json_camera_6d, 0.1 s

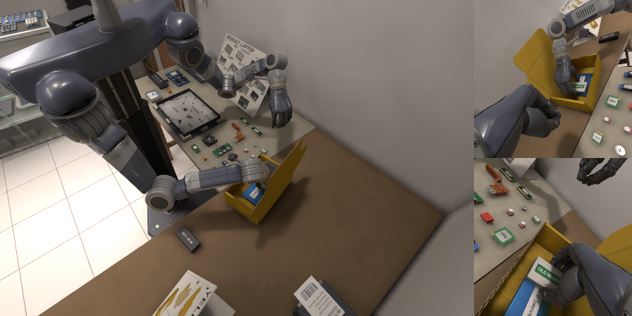R 107 91 899, 1 62 78, 62 -62 48, 43, tips 15 17 125, 21 75 125, 4 75 125, -13 75 122, -27 71 109. L 151 -133 898, 3 73 69, -11 -68 72, 0, tips 14 -40 124, 21 -49 125, 4 -50 125, -12 -51 122, -28 -53 109. Base. Camera 805, -2 -62 -78
{"right": {"position": [0.107, 0.091, 0.899], "rotation": [-0.783, -0.480, 0.397, 0.622, -0.617, 0.482], "gripper": 0.043, "thumb": [0.015, 0.017, 0.125], "index": [0.021, 0.075, 0.125], "middle": [0.004, 0.075, 0.125], "ring": [-0.013, 0.075, 0.122], "little": [-0.027, 0.071, 0.109]}, "left": {"position": [0.151, -0.133, 0.898], "rotation": [-0.993, 0.100, -0.058, -0.111, -0.680, 0.724], "gripper": 0.000, "thumb": [0.014, -0.040, 0.124], "index": [0.021, -0.049, 0.125], "middle": [0.004, -0.050, 0.125], "ring": [-0.012, -0.051, 0.122], "little": [-0.028, -0.053, 0.109]}, "base": [0.000, 0.000, 0.000]}

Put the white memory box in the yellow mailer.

{"right": {"position": [0.108, 0.097, 0.908], "rotation": [-0.782, -0.479, 0.399, 0.623, -0.617, 0.481], "gripper": 0.029, "thumb": [0.015, 0.029, 0.123], "index": [0.021, 0.068, 0.124], "middle": [0.004, 0.071, 0.124], "ring": [-0.012, 0.073, 0.121], "little": [-0.027, 0.071, 0.109]}, "left": {"position": [0.152, -0.133, 0.898], "rotation": [-0.993, 0.100, -0.058, -0.111, -0.680, 0.724], "gripper": 0.000, "thumb": [0.015, -0.044, 0.123], "index": [0.021, -0.051, 0.125], "middle": [0.004, -0.050, 0.124], "ring": [-0.013, -0.051, 0.122], "little": [-0.028, -0.053, 0.109]}, "base": [0.000, 0.000, 0.000]}
